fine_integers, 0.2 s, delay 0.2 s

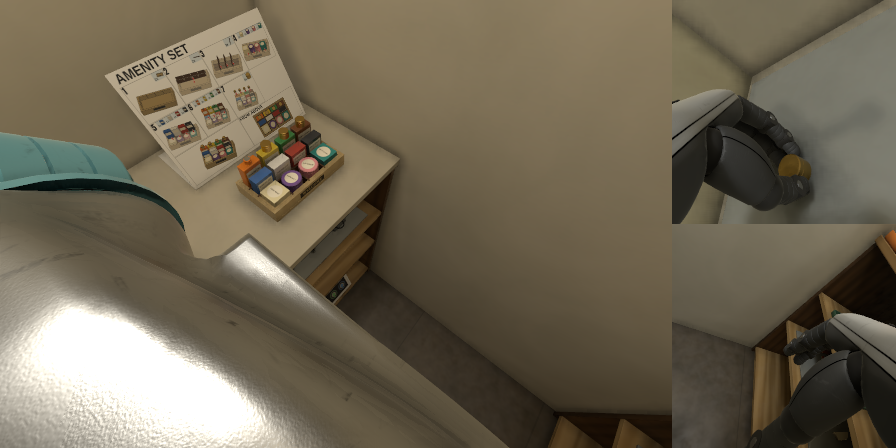R 138 -321 735, 0 0 -100, 88 -48 0, 96, tips 15 -12 123, 21 106 124, 4 106 125. L -377 658 877, -1 -1 -100, 49 -87 0, 18, tips 16 -30 125, 24 -63 125, 6 -63 125. Base. Head 40 58. Camera 85 44 1472, 40 34 -85, 65 -76 0
13834,-32055,73521,-27008,-16040,71,9600,1504,-1204,12307,2121,10565,12425,405,10633,12532,-37696,65826,87735,30314,8002,-131,1847,1555,-2983,12453,2407,-6335,12490,611,-6325,12532,0,0,0,7016,10159

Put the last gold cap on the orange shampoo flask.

13835,-32056,73520,-27008,-16039,71,9600,1500,-1198,12309,2123,10560,12426,403,10630,12534,-37189,65806,90171,30314,8002,-131,354,1642,-4245,12132,2258,-5849,12376,608,-5658,12310,-1,-1,0,6994,10155
